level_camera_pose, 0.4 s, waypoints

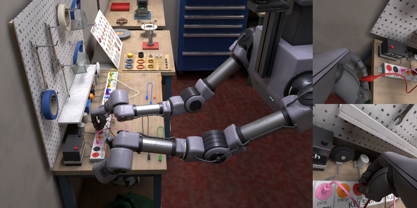R -265 944 1195, -7 100 1, -86 -6 51, 2, tips 14 38 124, 21 55 126, 5 54 125, -12 43 56, -28 40 51. L -179 882 895, 14 56 81, 84 -51 21, 1, tips 15 -34 108, 22 -55 109, 5 -45 63, -12 -43 55, -28 -40 51. Base. Camera 1000, 0 56 83, 100 0 0
R434736549493600501414494551002t500500500i500500500m500500500r500500500l500500500 L455720474514556581584449521001t500500500i500500500m500500500r500500500l500500500 B500500500

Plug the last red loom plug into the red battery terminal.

R436741548494600501414494551000t505534483i498479490m500482490 L455721474514556581584449521000t502495498i499507496r500501501
